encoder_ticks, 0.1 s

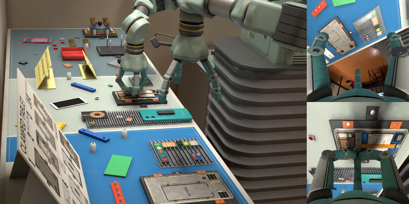R joints 80 42 -94 111 -132 100 68, 450 -188 31, 0 0 -100, -88 48 0, 1, tips 0 -12 133, 8 6 133, -3 1 130. L joints 114 55 -102 120 -110 109 -61, 409 262 221, 0 0 -100, 0 -100 0, 142, tips 0 82 147, 71 -41 147, -71 -41 147. Torso joints 359. Base. Camera 786 1410 696, -23 -89 -39, -97 22 6
2955,2524,982,3316,549,3182,2827,1,0,-12,133,8,6,133,-3,1,130,3341,2674,891,3419,797,3293,1352,142,0,82,147,71,-41,147,-71,-41,147,359,0,0,2048

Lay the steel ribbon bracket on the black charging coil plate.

2970,2527,986,3322,559,3195,2822,0,0,-7,129,0,0,127,1,-1,127,3341,2673,890,3418,797,3293,1352,142,0,82,147,71,-41,147,-71,-41,147,359,0,0,2048
